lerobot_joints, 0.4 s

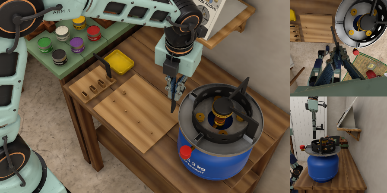R joints 3 17 -14 106 5 58 -38, 461 -110 340, -1 0 -100, 34 -94 -1, 4. Torso joints 390. Camera -5 -518 1214, 38 43 -82, 73 -68 -2
{"j1.pos": 2.5, "j2.pos": 16.8, "j3.pos": -14.1, "j4.pos": 106.4, "j5.pos": 4.9, "j6.pos": 57.8, "j7.pos": -38.3, "grip.pos": 3, "t1.pos": 390.4}

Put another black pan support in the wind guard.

{"j1.pos": 7.0, "j2.pos": 20.4, "j3.pos": -21.4, "j4.pos": 100.5, "j5.pos": 8.4, "j6.pos": 60.8, "j7.pos": -36.5, "grip.pos": 0, "t1.pos": 390.5}
